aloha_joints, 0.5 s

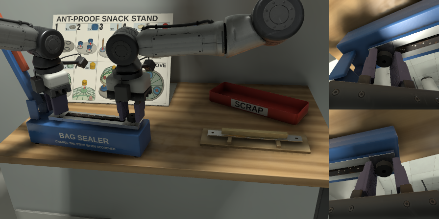R joints -24 -8 -56 95 -24 -87 102, 86 109 102, 0 0 -100, -75 -67 0, 31. L joints 17 53 -77 114 30 -67 -11, 242 251 102, 0 0 -100, -99 -17 0, 26. Torso joints 646. Base. Camera -597 407 488, 77 -44 -45, -52 -85 -5
[0.304, 0.923, -1.348, 1.981, 0.522, -1.166, -0.198, 0.27, -0.424, -0.135, -0.969, 1.655, -0.421, -1.520, 1.777, 0.33, 0.646, 0.000, 0.000, 0.000]

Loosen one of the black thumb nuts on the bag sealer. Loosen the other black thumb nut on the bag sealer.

[0.111, 0.874, -1.095, 1.977, 0.489, -1.240, 0.658, 0.20, -0.192, -0.016, -1.229, 1.651, -0.188, -1.604, 1.070, 0.22, 0.647, 0.000, 0.000, 0.000]
